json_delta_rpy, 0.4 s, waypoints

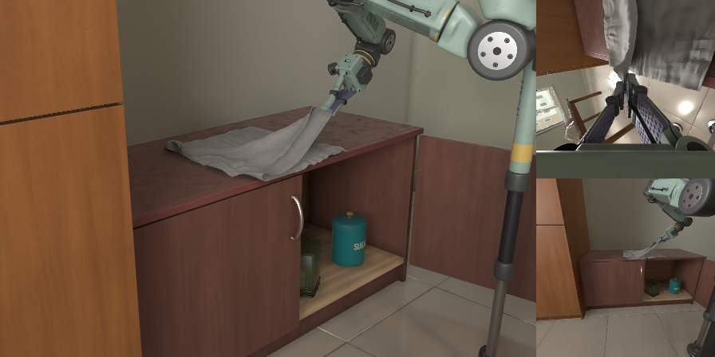R 512 -350 647, 56 55 -62, -45 -42 -79, 2. Camera 663 1202 983, 0 -95 -32, -100 0 0

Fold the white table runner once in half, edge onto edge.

{"arm": {"position": {"x": -10.9, "y": -12.1, "z": -23.8}, "rotation": {"roll": 1.5, "pitch": -2.1, "yaw": 0.0}, "grip": 0.00}}
